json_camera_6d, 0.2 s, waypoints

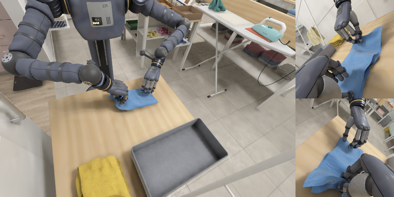R -146 -1 677, -14 63 77, 88 -27 38, 0, tips 15 38 125, 21 52 126, 4 52 126, -13 48 123, -27 49 110. L -15 -52 768, -26 83 49, 24 -43 87, 30, tips 15 -24 125, 21 -69 125, 4 -70 125, -13 -70 121, -28 -72 109. Base. Camera 1389, 12 -62 -77
{"right": {"position": [-0.146, -0.001, 0.677], "rotation": [-0.443, -0.732, 0.517, 0.885, -0.265, 0.383], "gripper": 0.000, "thumb": [0.015, 0.038, 0.125], "index": [0.021, 0.052, 0.126], "middle": [0.004, 0.052, 0.126], "ring": [-0.013, 0.048, 0.123], "little": [-0.027, 0.049, 0.110]}, "left": {"position": [-0.015, -0.052, 0.768], "rotation": [-0.936, -0.341, 0.086, 0.238, -0.434, 0.869], "gripper": 0.030, "thumb": [0.015, -0.024, 0.125], "index": [0.021, -0.069, 0.125], "middle": [0.004, -0.070, 0.125], "ring": [-0.013, -0.070, 0.121], "little": [-0.028, -0.072, 0.109]}, "base": [0.000, 0.000, 0.000]}

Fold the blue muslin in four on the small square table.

{"right": {"position": [-0.132, -0.013, 0.669], "rotation": [-0.444, -0.731, 0.519, 0.881, -0.250, 0.402], "gripper": 0.000, "thumb": [0.021, 0.083, 0.099], "index": [0.018, 0.027, 0.113], "middle": [0.005, 0.039, 0.119], "ring": [-0.013, 0.047, 0.122], "little": [-0.027, 0.049, 0.110]}, "left": {"position": [-0.015, -0.050, 0.771], "rotation": [-0.936, -0.342, 0.085, 0.237, -0.435, 0.869], "gripper": 0.035, "thumb": [0.015, -0.019, 0.125], "index": [0.021, -0.070, 0.125], "middle": [0.004, -0.070, 0.125], "ring": [-0.013, -0.069, 0.121], "little": [-0.028, -0.072, 0.109]}, "base": [0.000, 0.000, 0.000]}
